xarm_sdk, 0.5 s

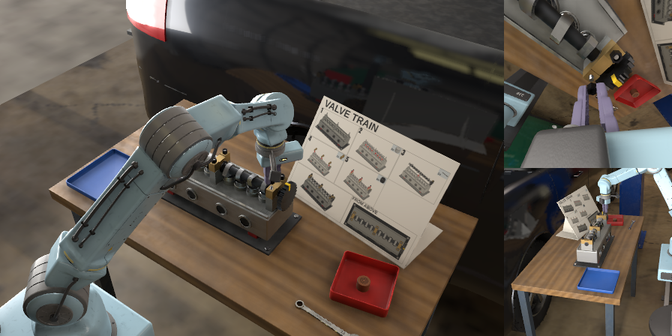R 570 -163 212, 0 -1 -100, 80 -61 1, 12. Base. Camera -224 -666 1030, 63 44 -64, 57 -82 0
arm.set_servo_cartesian([569.6, -163.0, 212.1, 179.7, 0.1, 52.7])
arm.set_gripper_position(140)
base.move(0.0, 0.0, 0.0)

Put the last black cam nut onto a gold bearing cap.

arm.set_servo_cartesian([570.5, -161.7, 195.4, 179.7, 0.1, 52.7])
arm.set_gripper_position(2)
base.move(0.0, -0.1, 0.0)
